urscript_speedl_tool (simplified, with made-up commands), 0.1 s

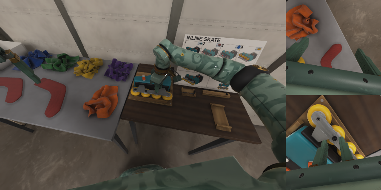R 85 415 361, 1 100 1, -58 1 -82, 26. L -366 209 183, 0 100 0, -81 0 -59, 110. Base. Camera 1317, 0 80 61, 100 0 0

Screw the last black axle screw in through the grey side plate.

right: speedl(in_tool([0.207, -0.131, -0.031, 0.01, -0.02, -1.12]), a=5)
right: rq_move(194)
left: speedl(in_tool([0.000, 0.000, 0.000, 0.00, 0.00, 0.00]), a=5)
left: rq_move(0)
set_base([0.000, 0.000, 0.00])
